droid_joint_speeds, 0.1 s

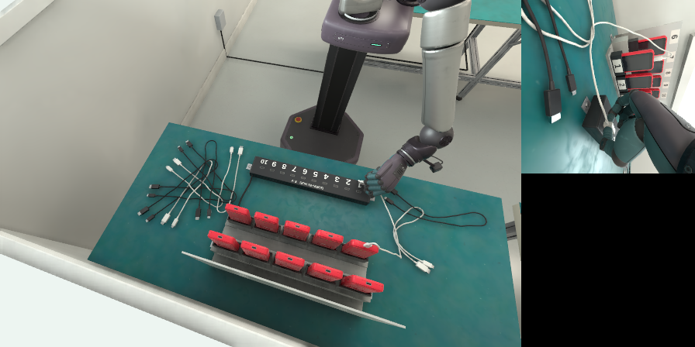R joints -27 68 14 82 87 -63 -87, 587 178 35, 5 -64 -77, 100 -2 8, 0, tips 17 35 106, 19 54 108, 7 45 65, -10 41 58, -22 41 52. Torso joints 746. Base. Camera 985 17 754, -41 -21 -89, -35 93 -6

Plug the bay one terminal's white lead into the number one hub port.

[0.03, -0.15, 0.03, 0.07, 0.05, -0.02, -0.09, 1.00, 0.000, 0.000, 0.000, -0.004, 0.002, 0.014, 0.000, -0.006, 0.010, 0.000, 0.000, 0.000, 0.000, 0.000, 0.000, 0.000, 0.000, 0.000, 0.00]
